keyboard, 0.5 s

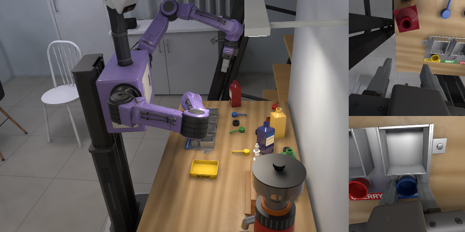R 9 881 1243, 0 100 0, -5 0 -100, 36. L 203 672 1592, -21 98 7, -30 0 -95, 54. Base. Camera 905, -5 51 86, 100 10 0

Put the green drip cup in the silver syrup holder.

R> d2 r13 s2 q1 z18
